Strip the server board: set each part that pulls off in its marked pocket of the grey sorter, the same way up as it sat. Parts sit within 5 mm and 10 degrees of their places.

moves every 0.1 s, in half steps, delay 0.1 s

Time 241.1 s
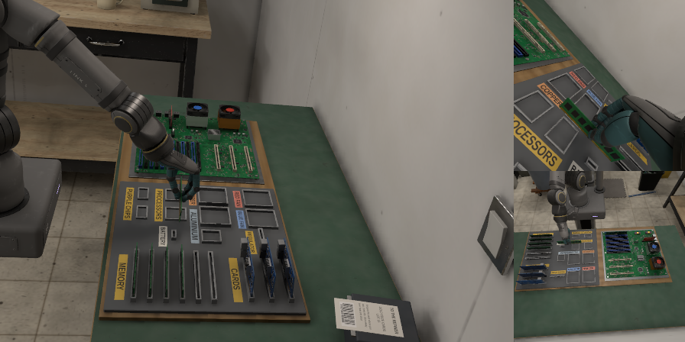C530 R482678526500600501599500512000t513534605i520546606m505546606e392588524

R544502361
R544502361e552522435
R543504365
R538512380
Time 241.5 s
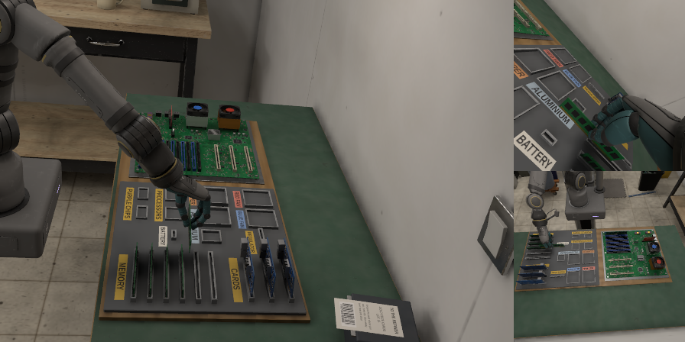C530 R490678501500600500599500512000t513534605i521546606m505546606e401591516

R531520401
R521528435
R511530464
R504524487
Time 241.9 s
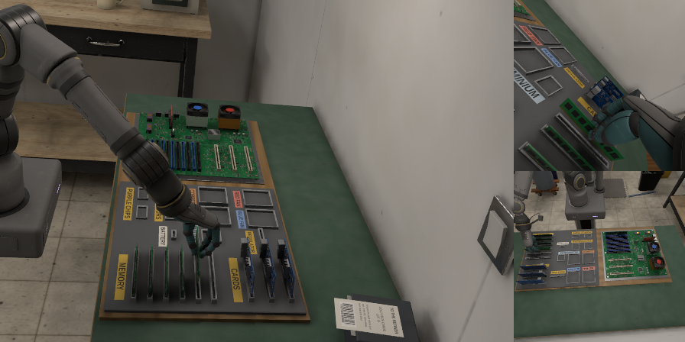C530 R495681483500600501599500512000t513534605i521546606m505546606e408595505

hold
hold
hold
hold
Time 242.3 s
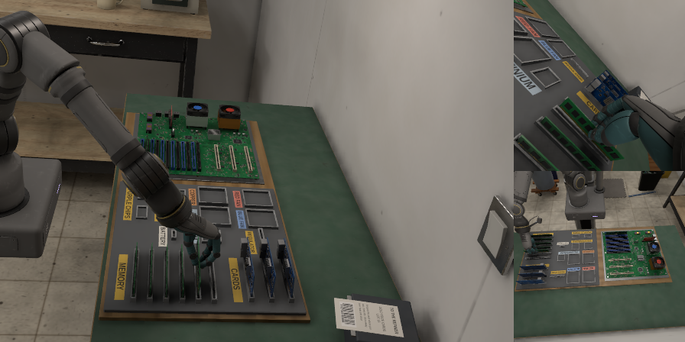C530 R495684481500600500599500512000t513534605i521546606m505546606e409597503

hold
hold
hold
R501500503
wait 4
